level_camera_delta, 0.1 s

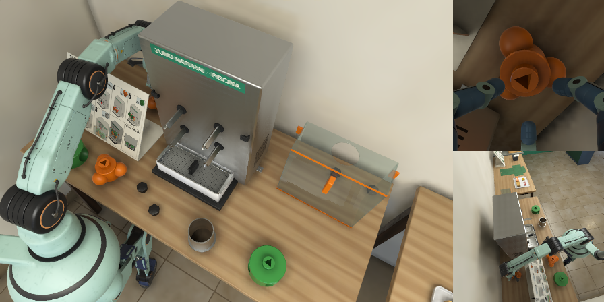R -273 960 952, 1 100 -1, 42 1 91, 58, tips 0 -37 146, 32 19 147, -32 19 147. Base. Camera 1095, 2 84 54, 100 -2 0

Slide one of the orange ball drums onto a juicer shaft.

R500513500500500500501t500500500i500500500m500500500
